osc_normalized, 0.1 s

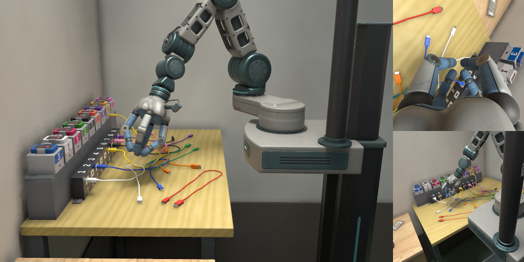R 486 148 113, 32 51 -80, 94 -9 32, 20, tips 0 -19 157, 19 0 157, 0 19 157, -19 0 157. Base. Camera 267 1257 479, 5 -96 -27, -100 -5 0

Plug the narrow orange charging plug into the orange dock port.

[-0.021, -0.054, 0.004, -0.001, 0.025, 0.108, 0.75, 0.000, 0.000, 0.000, 0.000, 0.000, 0.000, 0.000, 0.000, 0.000, 0.000, 0.000, 0.000, 0.000, 0.000, 0.000]
